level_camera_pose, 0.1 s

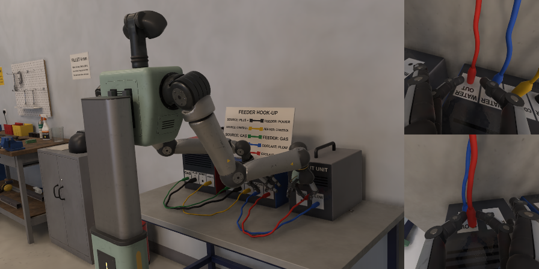R 413 556 1614, 20 93 31, -72 -7 69, 13, tips 0 -17 145, 23 77 146, 0 14 146, -23 77 146. L 249 574 1809, 37 92 14, -75 21 63, 29, tips 0 25 144, 23 -89 140, 0 -21 146, -23 -85 141. Base. Camera 680, -1 16 99, 100 7 0
R603639654520593531428493569013t500500500i500500500m500500500r500500500 L562643702537592514425521563029t500500500i500500500m500500500r500500500 B500500500

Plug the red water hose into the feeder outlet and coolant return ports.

R600639657520593531428493569000t500511496m500482492 L552638702531593522415516550043t500507500i500491493m500492500r500486491
